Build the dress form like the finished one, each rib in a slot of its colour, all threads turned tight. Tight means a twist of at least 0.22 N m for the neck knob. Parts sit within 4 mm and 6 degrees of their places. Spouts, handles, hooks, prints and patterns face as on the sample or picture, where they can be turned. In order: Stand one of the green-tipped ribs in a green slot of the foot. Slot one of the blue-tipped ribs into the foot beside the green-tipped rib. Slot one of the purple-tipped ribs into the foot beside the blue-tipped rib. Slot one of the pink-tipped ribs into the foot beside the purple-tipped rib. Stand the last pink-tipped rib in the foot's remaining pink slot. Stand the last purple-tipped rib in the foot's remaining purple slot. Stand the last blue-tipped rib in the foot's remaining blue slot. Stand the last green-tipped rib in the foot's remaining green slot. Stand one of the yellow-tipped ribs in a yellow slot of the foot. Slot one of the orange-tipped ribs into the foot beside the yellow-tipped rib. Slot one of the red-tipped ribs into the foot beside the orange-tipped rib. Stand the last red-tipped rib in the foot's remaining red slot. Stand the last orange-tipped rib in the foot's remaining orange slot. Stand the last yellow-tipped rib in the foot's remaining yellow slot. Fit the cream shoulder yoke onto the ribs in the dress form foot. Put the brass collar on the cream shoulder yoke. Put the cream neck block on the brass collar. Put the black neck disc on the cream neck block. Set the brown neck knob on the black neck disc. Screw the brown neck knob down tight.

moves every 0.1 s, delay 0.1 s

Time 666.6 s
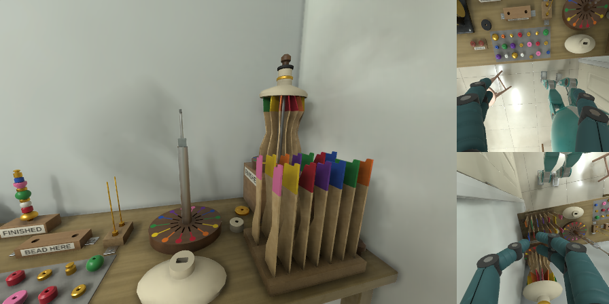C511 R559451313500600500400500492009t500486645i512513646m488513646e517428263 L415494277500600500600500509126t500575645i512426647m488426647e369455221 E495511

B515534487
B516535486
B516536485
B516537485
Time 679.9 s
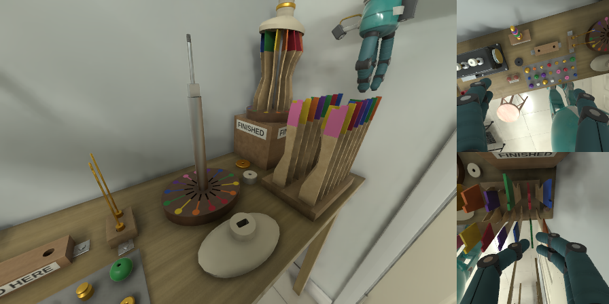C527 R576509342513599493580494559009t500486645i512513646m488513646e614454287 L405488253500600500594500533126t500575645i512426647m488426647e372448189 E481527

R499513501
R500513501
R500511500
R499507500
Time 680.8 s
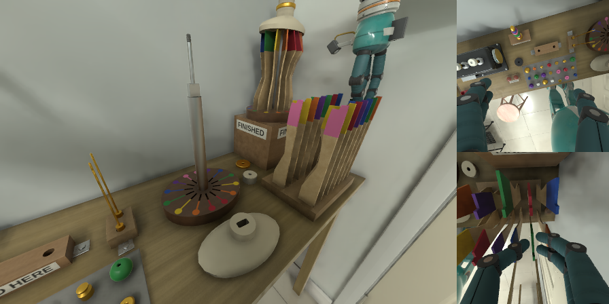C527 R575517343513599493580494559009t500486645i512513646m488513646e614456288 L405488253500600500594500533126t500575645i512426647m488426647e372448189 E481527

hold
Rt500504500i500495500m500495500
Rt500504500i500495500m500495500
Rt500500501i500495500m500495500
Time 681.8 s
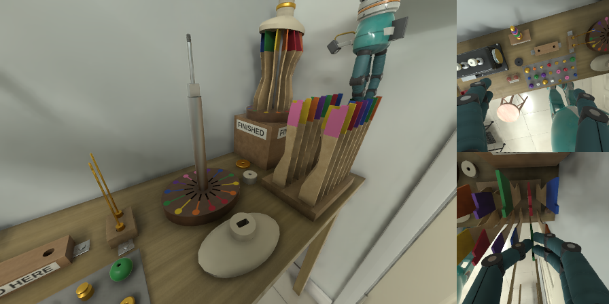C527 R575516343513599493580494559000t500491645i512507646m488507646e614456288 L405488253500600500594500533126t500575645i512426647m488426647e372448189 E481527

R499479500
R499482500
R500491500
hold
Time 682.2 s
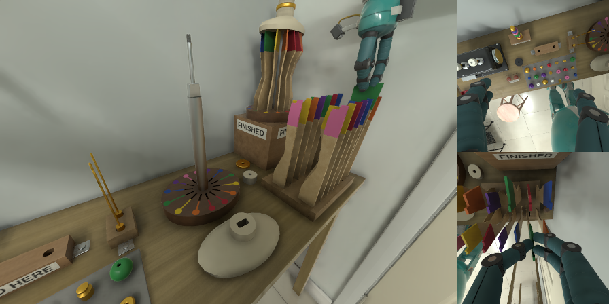C527 R575508343513599493580494559000t500492645i512507646m488507646e614453288 L405488253500600500594500533126t500575645i512426647m488426647e372448189 E481527

hold
hold
R506497493500498499500
R512494484501495498500
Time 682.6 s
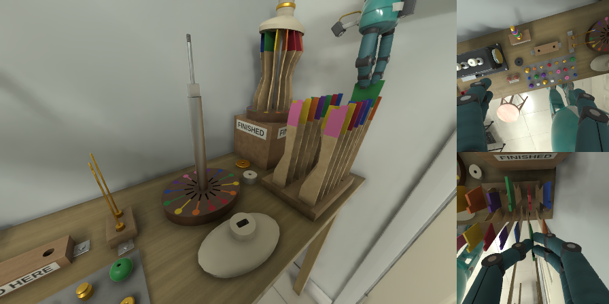C527 R575508343513599493580494559000t500492645i512507646m488507646e614453288 L405488253500600500594500533126t500575645i512426647m488426647e372448189 E481527

R517493472502491497500
R517494462501488497500
R507494458500485498500
R493495459500482499500
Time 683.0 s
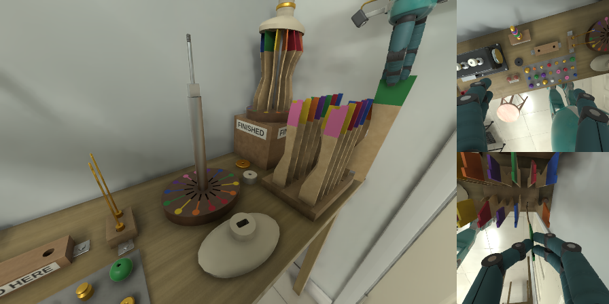C527 R582505332518598497572489568000t500492645i512507646m488507646e622451278 L405488253500600500594500533126t500575645i512426647m488426647e372448189 E481527

R477495461500479499500
R463494463499477500500
R454495468499477500500
R449496474499478500500e481496526
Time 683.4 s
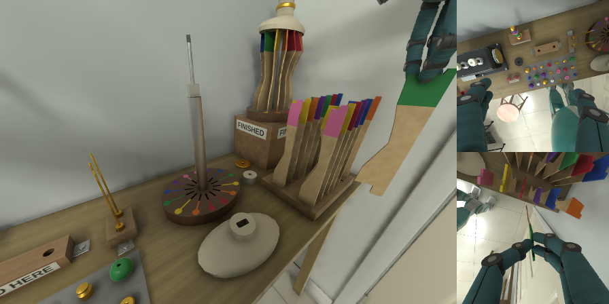C527 R573503315519598504548488587000t500492645i512507646m488507646e625449273 L405488253500600500594500533126t500575645i512426647m488426647e372448189 E481527

R447496480499480500500e472496532
R445496485499481500500e465496536
R444498490499481500500
R443498493499482501500
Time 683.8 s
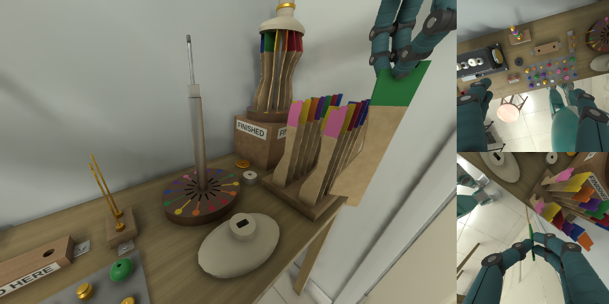C527 R551501305518598509519488597000t500492645i512507646m488507646e614447286 L405488253500600500594500533126t500575645i512426647m488426647e372448189 E481527

R443497496500483501500
R443498499500484500500
R443499502500484500500e446499523
R443500505500484501500e447499517
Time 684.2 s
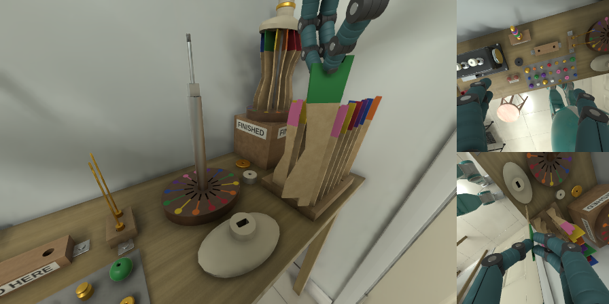C527 R529500303516598512495488599000t500492645i512507646m488507646e592447300 L405487253500600500594500533126t500575645i512426647m488426647e372448189 E481527

R443501506500484501500e448501513
R444502508500485501500
R444503510500485500500
R445505513500485500500
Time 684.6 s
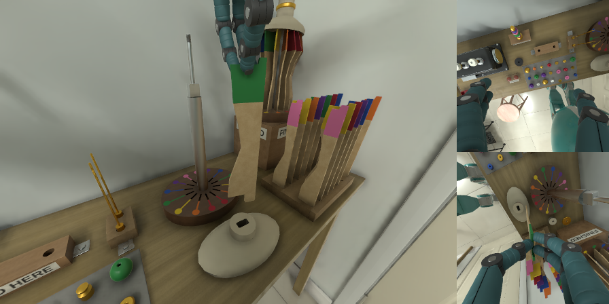C527 R501501306512598515470489595000t500492645i512507646m488507646e568448306 L405488253500600500594500533126t500575645i512426647m488426647e372448189 E481527

R448507517501484501500
R452508521501485501500
R463509522500488501500
R474511520500491501500
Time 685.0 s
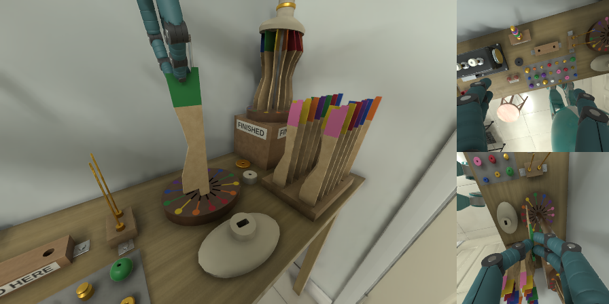C527 R478503312509598518449489585000t500492645i512507646m488507646e548451306 L405488253500600500594500533126t500575645i512426647m488426647e372448189 E481527

R487512515501494501500
R495511509501497501500
R499506504
hold
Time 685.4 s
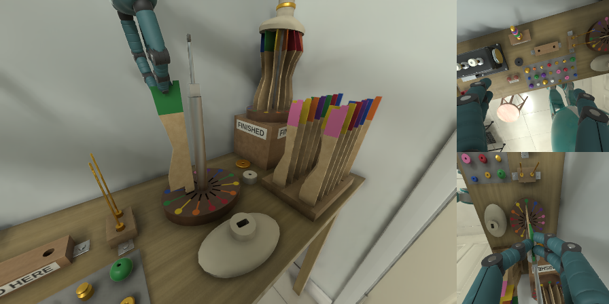C527 R470508319507598519441489580000t500492645i512507646m488507646e542455306 L405488253500600500594500533126t500575645i512426647m488426647e372448189 E481527

hold
R499501501
R498502501500499500500
R498502501
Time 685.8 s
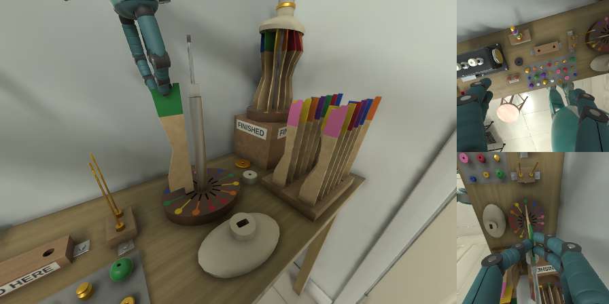C527 R470509319506598519441488580000t500492645i512507646m488507646e542455306 L405488253500600500594500533126t500575645i512426647m488426647e372448189 E481527

R499501501500500500500
R500501500
hold
hold
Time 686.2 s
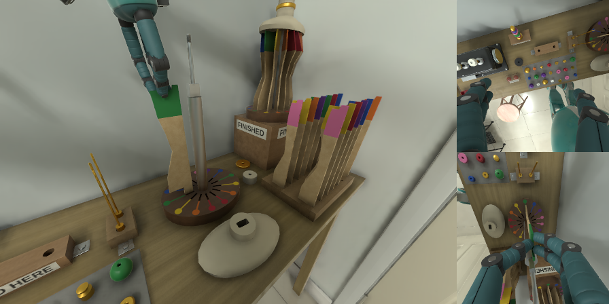C527 R470509319506598519441488580000t500492645i512507646m488507646e541456306 L405488253500600500594500533126t500575645i512426647m488426647e372448189 E481527

hold
R501500501
R502500501
R501503500
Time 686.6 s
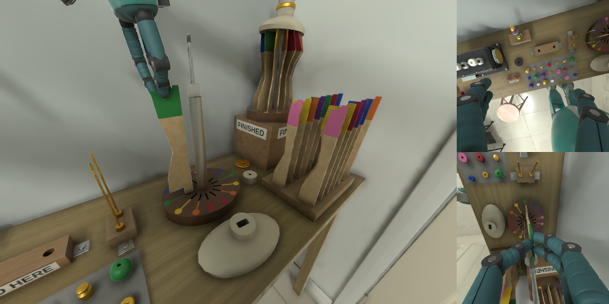C527 R470509320506598519441488580000t500492645i512507646m488507646e541456306 L405488253500600500594500533126t500575645i512426647m488426647e372448189 E481527

R500506500
R500505500
hold
hold
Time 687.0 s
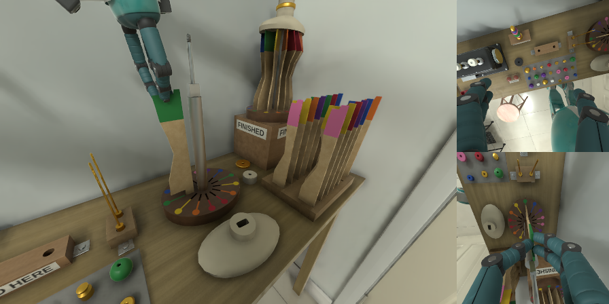C527 R470511320506598519441488580000t500492645i512507646m488507646e542457306 L405488253500600500594500533126t500575645i512426647m488426647e372448189 E481527

R500503499
R501506498501500500500
R501508498
R501507498
hold
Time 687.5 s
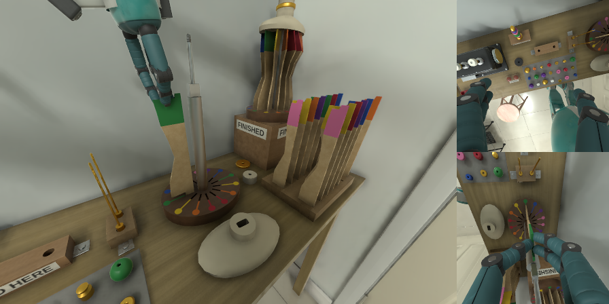C527 R470513319506598520441488579000t500492645i512507646m488507646e542458306 L405488253500600500594500533126t500575645i512426647m488426647e372448189 E481527

hold
R500500500
hold
Rt500515493i500488494m500488494
R500501500t500505498i500496498m500496498
Rt500499500i500501500m500501500
R500496500t500498500i500502500m500502500
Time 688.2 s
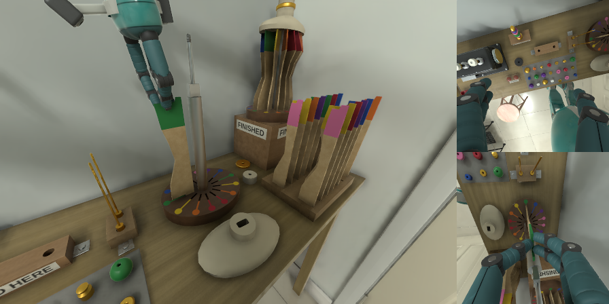C527 R470515319506598520441488579000t500491645i512507646m488507646e542458307 L405488253500600500594500533126t500575645i512426647m488426647e372448189 E481527

R500489500t500497500i500503500m500503500
R502482497500501500500
R507479492499504500500i500503500m500503500
R518480483498510500500t500499500
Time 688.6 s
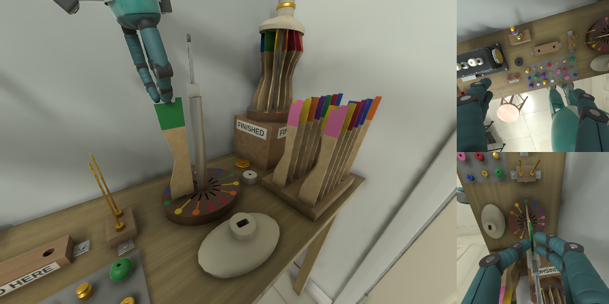C527 R471510318506598520441488580005t500488645i512510646m488510646e542456306 L405488253500600500594500533126t500575645i512426647m488426647e372448189 E481527

R529485476497515500500t500498500
R541490478498520500500m500501500e533488502
R549493484499523499500
R553495494499525499500
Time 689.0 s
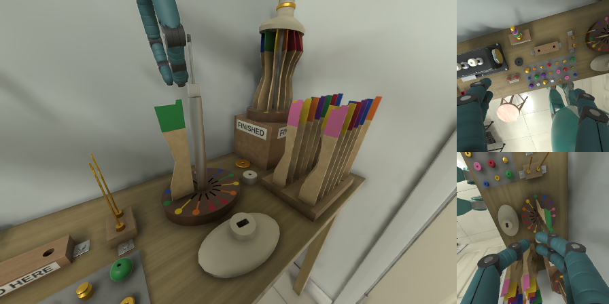C527 R483504310509598516459490591009t500487645i512512646m488512646e552451307 L405488253500600500594500533126t500575645i512426647m488426647e372448189 E481527

R555498503498526500500
R555499510498525500500
R554500514499524499500
R553500517499524499500
